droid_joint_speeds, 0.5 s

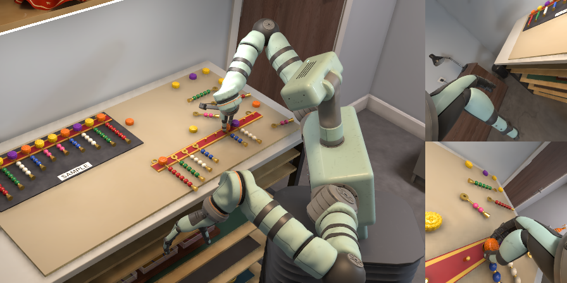R joints 136 82 -119 136 -125 127 -50, 378 -310 39, 0 0 -100, -24 -97 0, 22, tips 12 20 104, 18 55 105, 3 55 106. L joints 137 111 -95 123 115 -98 87, 476 373 181, 0 0 -100, -96 -29 0, 81, tips 13 10 103, 18 -89 104, 3 -90 105. Torso joints 132. Base. Camera 485 1325 1227, -3 -79 -61, -100 -3 9

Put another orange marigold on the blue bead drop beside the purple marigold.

[-0.03, 0.00, 0.00, 0.00, -0.01, -0.02, 0.02, 0.66, 0.001, -0.023, 0.004, 0.001, 0.011, 0.002, -0.001, 0.016, 0.004, 0.00, 0.00, 0.00, 0.00, 0.00, 0.00, 0.00, 0.00, 0.000, 0.000, 0.000, 0.000, 0.000, 0.000, 0.000, 0.000, 0.000, 0.000, 0.000, 0.000, 0.000]
